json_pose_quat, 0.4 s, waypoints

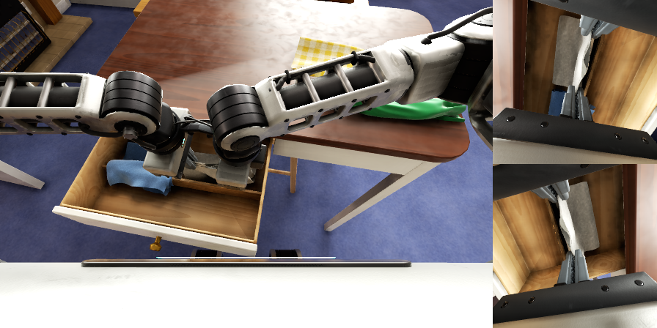R 311 18 775, 18 4 -98, 97 -17 17, 3. L 328 117 774, 15 -9 -98, -97 17 -17, 3. Base. Head 0 62. Camera 104 0 1186, 47 0 -88, 0 -100 0
{"right": {"position": [0.311, 0.018, 0.775], "rotation": [0.044, 0.761, 0.642, 0.080], "gripper": 0.003}, "left": {"position": [0.328, 0.117, 0.774], "rotation": [0.029, -0.638, 0.765, -0.086], "gripper": 0.003}, "base": [0.000, 0.000, 0.000], "head": [0.000, 1.081]}

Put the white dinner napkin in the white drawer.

{"right": {"position": [0.291, 0.021, 0.757], "rotation": [0.052, 0.761, 0.641, 0.090], "gripper": 0.005}, "left": {"position": [0.308, 0.120, 0.757], "rotation": [0.037, -0.637, 0.764, -0.096], "gripper": 0.005}, "head": [0.000, 1.080]}
